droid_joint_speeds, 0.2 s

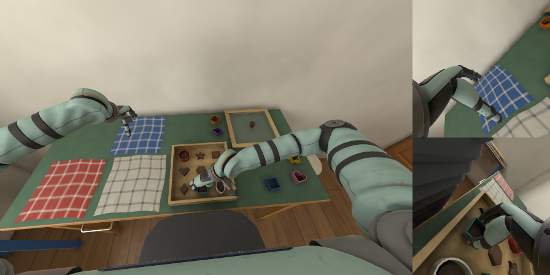R joints 63 42 -94 118 61 -40 19, 281 -8 835, 0 0 -100, -1 100 0, 39, tips 14 12 105, 19 64 106, 4 64 105. L joints 49 67 -45 116 73 -87 84, 501 252 998, 0 0 -100, -100 0 0, 81, tips 13 10 103, 18 -89 104, 3 -90 105. Torso joints 303. Base. Head -5 50. Camera 104 -6 1423, 59 -6 -81, -9 -100 1

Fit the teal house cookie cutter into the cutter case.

[-0.03, -0.01, -0.01, -0.04, -0.02, 0.03, -0.03, 0.70, 0.000, 0.000, 0.000, 0.000, 0.000, 0.000, 0.000, 0.000, 0.000, 0.00, 0.00, 0.00, 0.00, 0.00, 0.00, 0.00, 0.00, 0.000, 0.000, 0.000, 0.000, 0.000, 0.000, 0.000, 0.000, 0.000, 0.000, 0.000, 0.000, 0.00, 0.00, 0.00]
